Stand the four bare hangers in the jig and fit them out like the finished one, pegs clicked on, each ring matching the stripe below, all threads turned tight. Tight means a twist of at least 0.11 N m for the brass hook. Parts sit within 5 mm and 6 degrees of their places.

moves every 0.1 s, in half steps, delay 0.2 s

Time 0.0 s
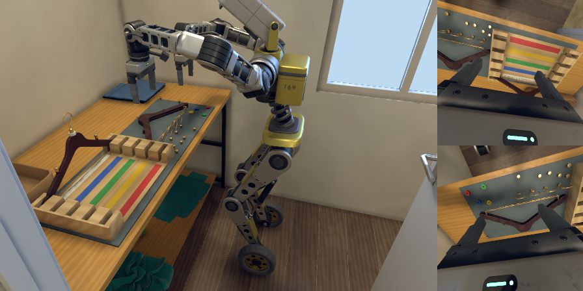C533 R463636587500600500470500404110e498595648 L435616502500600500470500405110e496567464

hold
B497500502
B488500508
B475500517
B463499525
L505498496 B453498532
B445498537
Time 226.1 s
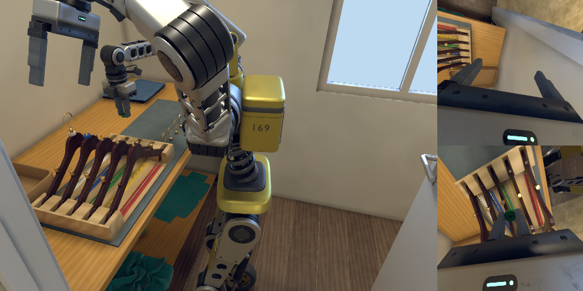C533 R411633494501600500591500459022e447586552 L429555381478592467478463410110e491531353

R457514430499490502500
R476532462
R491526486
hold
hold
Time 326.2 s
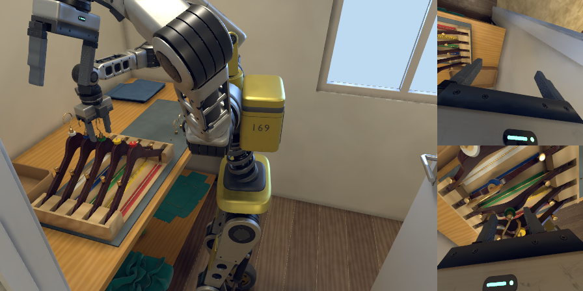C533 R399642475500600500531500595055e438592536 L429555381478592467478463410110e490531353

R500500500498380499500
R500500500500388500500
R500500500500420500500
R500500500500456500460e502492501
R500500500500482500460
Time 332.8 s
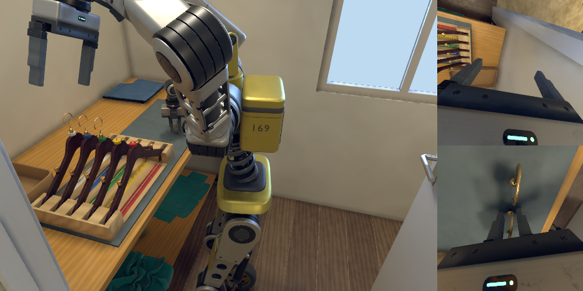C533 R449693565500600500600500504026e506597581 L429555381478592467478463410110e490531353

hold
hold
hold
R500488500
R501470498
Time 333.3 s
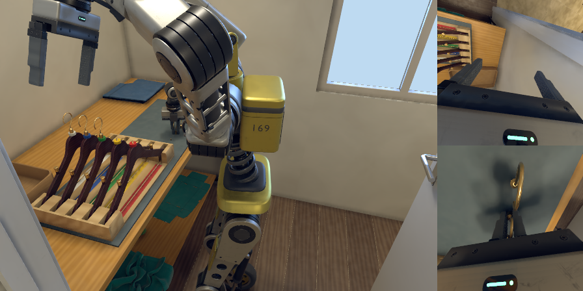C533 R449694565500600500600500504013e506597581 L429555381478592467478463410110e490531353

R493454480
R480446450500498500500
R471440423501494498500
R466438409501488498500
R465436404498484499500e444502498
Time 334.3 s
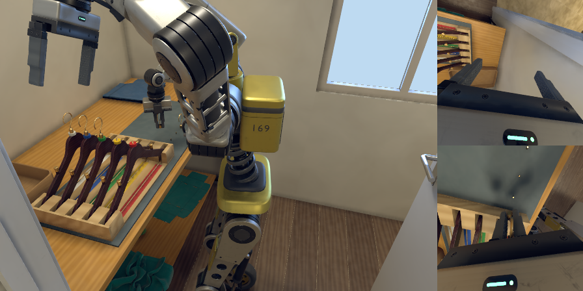C533 R436664530500600501598500522013e488596578 L429555381478592467478463410110e490531353

R467430408498482499500
R464430408500482500500
R465432406499482502500e408472443
R464434405499482502500e415466433
R463438402500482500500
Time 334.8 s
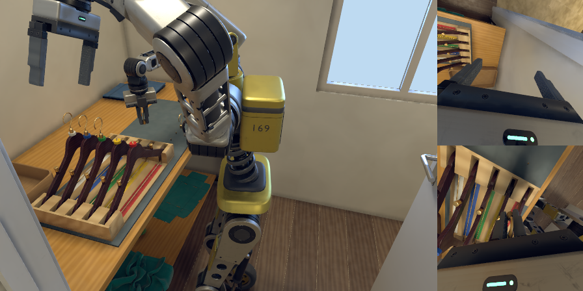C533 R427644505500600500592500539013e463592567 L429555381478592467478463410110e490531353

R463442400498480499500
R461454398497484500500
R463470400499488502500
R470492417500492500500
R481520448
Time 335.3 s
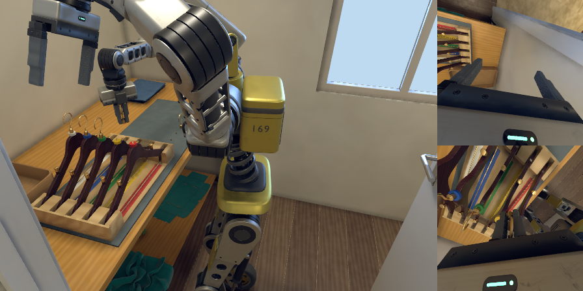C533 R416631478501600500585500553013e442585544 L429555381478592467478463410110e490531353

R491530478e490508483
hold
R500504500
hold
hold
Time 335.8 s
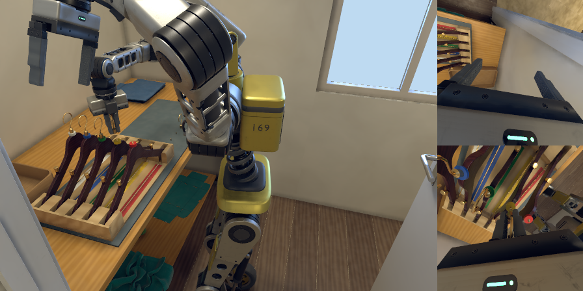C533 R414635470501600500584500554013e439586538 L429555381478592467478463410110e490531353

R502510501
R503522502
R500526503
R499522502
R500518500
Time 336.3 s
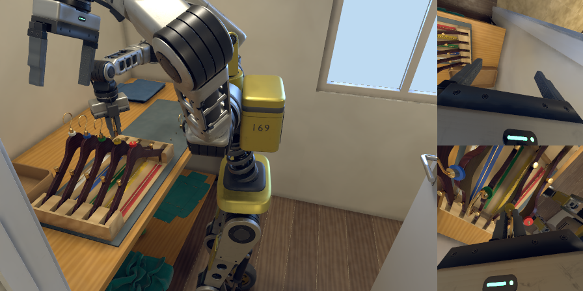C533 R414639471501600500584499554013e439588538 L429555381478592468478463410110e490531353

R500516500
R500510500
hold
hold
R500504500500546500500
R500504500500592500500
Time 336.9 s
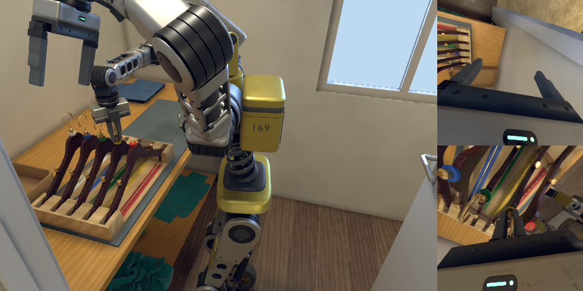C533 R414641471500600500584500554013e439589538 L429555381478592467478463410110e490531353

R500504500500610500500e500494497
R500504500500612500500
R500504500500612500500
R500502500500612500500
R500502500500614500500
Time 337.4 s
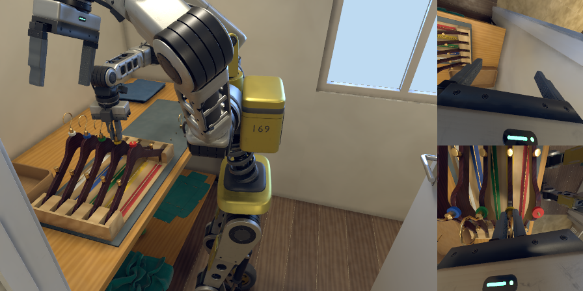C533 R414641471500600500596500473013e439589538 L429555381478592468478463410110e490531353

R500502500501614498500e500494500
R500502500501612498500
R500502500502610501500
R500502500502610501500
R499502502500612500500e500494497
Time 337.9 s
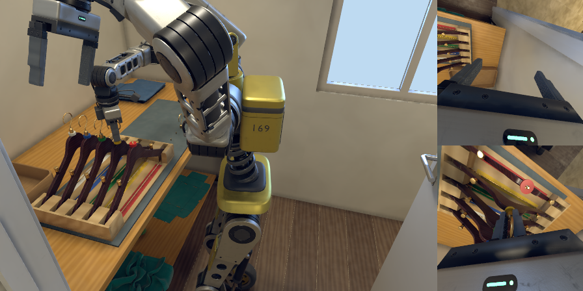C533 R414641471500600500524500403013e439588538 L429555381478592467478463410110e490531353

R499502502500612500500
R500502500500612500500
R500502500500612500500
R500502500500612500500e500492500
R499502502500610500500
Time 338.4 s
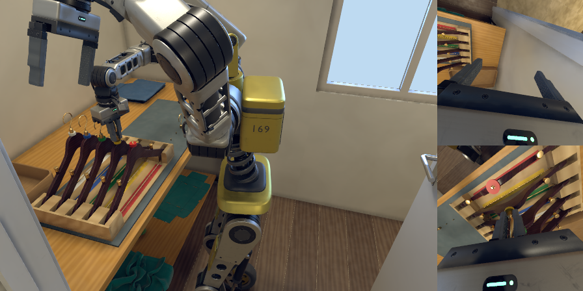C533 R414641471500600500428500430013e439587538 L429555381478592468478463410110e490531353

R499502502500604500500
R500502503500576500500
R502502501500542500540
R502502501500518500540
R500502500500504500540
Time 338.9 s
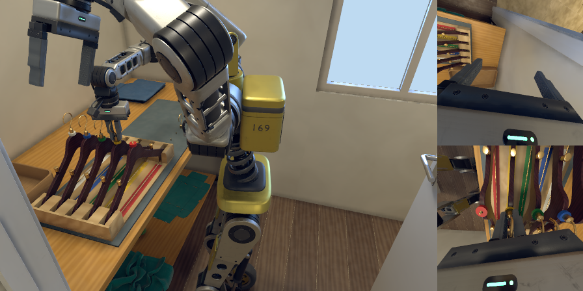C533 R414641471500600500401500511014e439586538 L429555381478592468478463410110e490531353

R500500500500500500510
R500500500500490500500
R500500500500450500500
R500500500500406500500e500500500
R500500500500384500500
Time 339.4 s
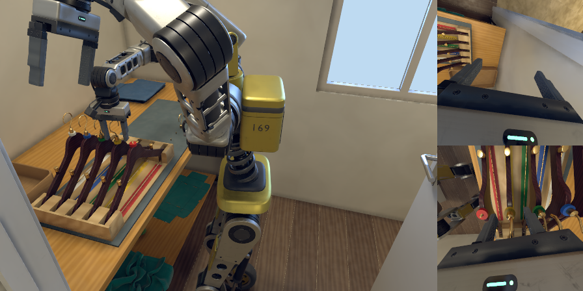C533 R414642471500600500400500506055e439587538 L429555381478592468478463410110e490531353

R500498500500380500500
R500500500498380499500e500502500
R500500500498380499500
R500500500500380500500
R500500500500380500500
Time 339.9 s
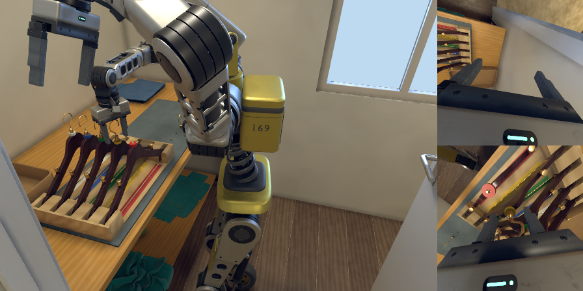C533 R414642471500600500457500410055e439587538 L429555381478592467478463410110e490531353

R500500500500380500500e500500500
R500500500500380500500
R500500500500380500500
R498500499500380500500
R498500499500380500500e500498500
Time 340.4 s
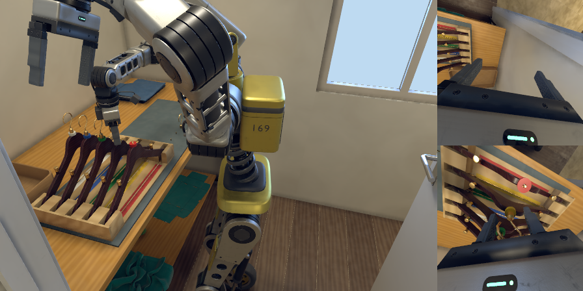C533 R414642471500600500554500416055e439589538 L429555381478592467478463410110e490531353

R500500500500380500500
R500500500500380500500
R500500500500380500500
R500500500498380499500e500502500
R500500500498380499500
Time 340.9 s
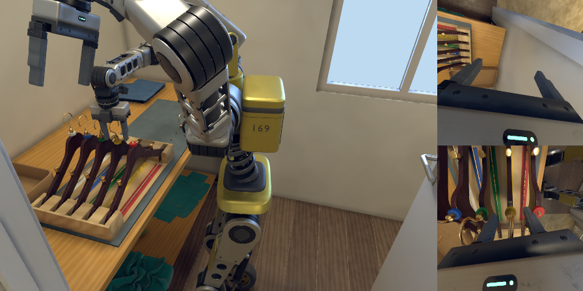C533 R414642471500600500599500512055e439590538 L429555381478592467478463410110e490531353

R499500502500380500500
R500500500500380500500e500500500
R500500500500380500500
R500500500499380502500
R500500500500380500500e500502500
